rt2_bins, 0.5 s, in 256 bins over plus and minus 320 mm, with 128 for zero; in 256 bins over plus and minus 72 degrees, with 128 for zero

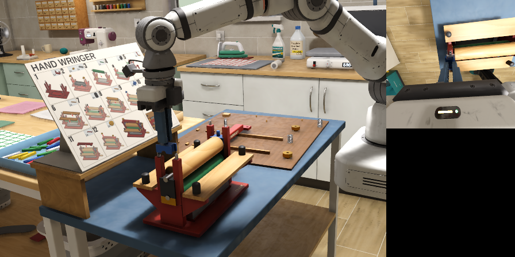R 426 578 233, 0 -1 -100, 7 -100 1, 8. Base. Camera -148 1259 528, 56 -77 -30, -82 -57 -6

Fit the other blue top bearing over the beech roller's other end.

0 128 128 126 128 128 129 254 128 128 128
